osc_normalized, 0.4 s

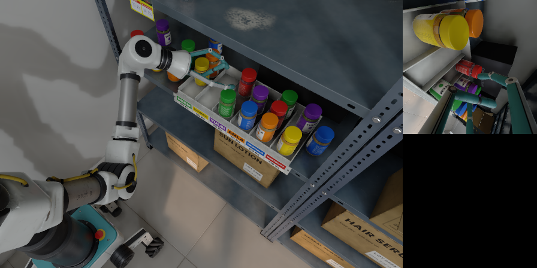R 718 -181 912, 67 -55 -50, 21 -50 84, 82, tips 0 54 154, 25 14 199, -53 30 200. Base. Camera 183 -520 1573, 40 33 -85, 63 -77 0

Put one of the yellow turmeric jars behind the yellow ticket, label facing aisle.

[0.024, 0.507, -0.023, -0.011, -0.021, 0.157, 0.06, 0.000, 0.000, 0.000, 0.000, 0.000, 0.000, 0.000, 0.000, 0.000, 0.000, 0.000, 0.000]
